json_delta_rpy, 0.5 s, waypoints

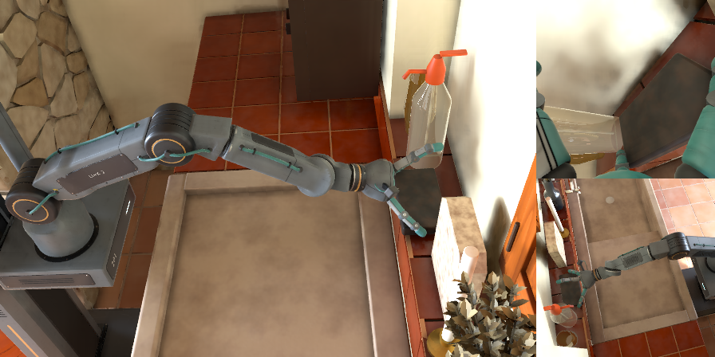R 942 6 1100, 95 10 -29, -28 -4 -96, 142, tips 0 -109 127, 98 52 128, -101 48 128. Camera 719 -829 2044, -10 68 -73, 99 3 -11

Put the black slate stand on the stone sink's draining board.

{"arm": {"position": {"x": -7.7, "y": -2.4, "z": 32.9}, "rotation": {"roll": 0.3, "pitch": 1.5, "yaw": 0.0}, "thumb": {"thumb_x": 0.0, "thumb_y": -0.2, "thumb_z": -0.2}, "index": {"index_x": -12.5, "index_y": 22.4, "index_z": -4.1}, "middle": {"middle_x": 8.3, "middle_y": 28.5, "middle_z": -15.5}}}
